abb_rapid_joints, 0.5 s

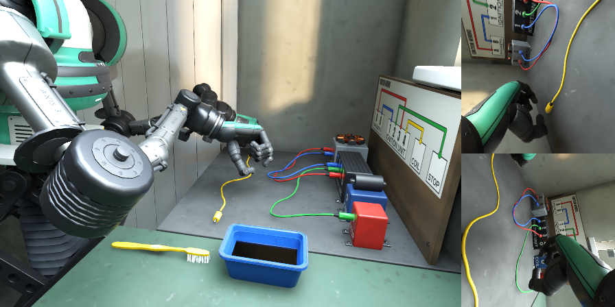R joints 47 35 -74 123 -9 -87 34, 464 -68 76, 45 -44 -78, 83 52 19, 14, tips 17 26 107, 17 67 108, 6 43 74, -10 40 66, -22 39 59. L joints 5 18 -16 119 -17 -72 -13, 494 252 33, 24 60 -76, -93 37 -1, 14, tips 17 -26 106, 17 -67 108, 7 -43 74, -10 -40 66, -22 -39 60. Torso joints 274. Base. Camera 327 -691 329, 10 94 -32, 99 -10 1
T_ROB_R: MoveAbsJ [46.9,35.1,-73.9,123.5,-8.8,-87.2,34.4], vmax, fine, tool0;
T_ROB_R: g_MoveTo 14.3;
T_ROB_R: Set_thumb [16.7,26.1,106.8];
T_ROB_R: Set_index [17.2,67.5,107.9];
T_ROB_R: Set_middle [6.0,43.5,74.3];
T_ROB_R: Set_ring [-10.2,39.9,65.9];
T_ROB_R: Set_little [-21.7,39.0,59.3];
T_ROB_L: MoveAbsJ [4.6,17.7,-15.8,118.8,-16.6,-71.6,-12.9], vmax, fine, tool0;
T_ROB_L: g_MoveTo 14.0;
T_ROB_L: Set_thumb [17.0,-26.3,106.1];
T_ROB_L: Set_index [17.1,-67.5,108.0];
T_ROB_L: Set_middle [6.5,-43.2,74.4];
T_ROB_L: Set_ring [-10.1,-40.1,66.0];
T_ROB_L: Set_little [-21.5,-39.3,59.6];
Set_torso [273.9];
Set_base [0.0,0.0,0.0];

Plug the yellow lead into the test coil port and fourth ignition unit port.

T_ROB_R: MoveAbsJ [37.9,37.5,-72.5,131.3,-11.6,-108.4,45.0], vmax, fine, tool0;
T_ROB_R: Set_thumb [16.8,26.1,106.8];
T_ROB_R: Set_index [17.2,67.2,107.9];
T_ROB_R: Set_middle [6.0,43.5,74.5];
T_ROB_R: Set_ring [-10.3,39.9,65.8];
T_ROB_R: Set_little [-21.4,38.9,59.3];
T_ROB_L: MoveAbsJ [4.6,17.7,-15.8,118.8,-16.6,-71.5,-12.8], vmax, fine, tool0;
T_ROB_L: Set_index [17.0,-68.0,107.8];
T_ROB_L: Set_middle [6.5,-43.2,74.5];
T_ROB_L: Set_ring [-10.1,-40.0,65.5];
T_ROB_L: Set_little [-21.3,-39.3,59.7];
Set_base [0.1,0.0,0.0];
